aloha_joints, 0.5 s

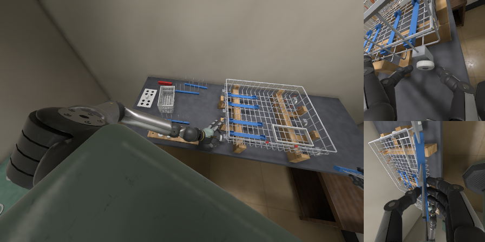R joints 97 98 -97 109 -55 20 -94, 489 -446 289, 46 46 -76, -78 -20 -60, 9, tips 0 -15 145, 23 12 146, 0 12 147, -23 12 147. L joints 32 45 -82 110 4 -29 102, 490 12 52, 58 -57 -58, -81 -32 -49, 48, tips 0 34 145, 23 -102 130, 0 -32 147, -23 -102 130. Torso joints 851. Base. Camera 112 35 733, 45 29 -85, 54 -84 0
[0.556, 0.778, -1.438, 1.918, 0.070, -0.514, 1.782, 0.38, 0.000, 0.034, 0.145, 0.023, -0.102, 0.130, 0.000, -0.032, 0.147, -0.023, -0.102, 0.130, 1.687, 1.711, -1.686, 1.902, -0.958, 0.356, -1.637, 0.07, 0.000, -0.015, 0.145, 0.023, 0.012, 0.146, 0.000, 0.012, 0.147, -0.023, 0.012, 0.147, 0.851, 0.000, 0.000, 0.000]

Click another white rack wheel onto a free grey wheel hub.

[0.544, 0.814, -1.436, 1.942, 0.075, -0.503, 1.778, 0.31, 0.000, 0.030, 0.145, 0.023, -0.101, 0.129, 0.000, -0.025, 0.146, -0.023, -0.101, 0.129, 1.687, 1.711, -1.686, 1.901, -0.958, 0.357, -1.638, 0.00, 0.000, -0.003, 0.140, 0.023, 0.004, 0.143, 0.000, 0.007, 0.145, -0.023, 0.005, 0.144, 0.851, 0.000, 0.000, 0.000]
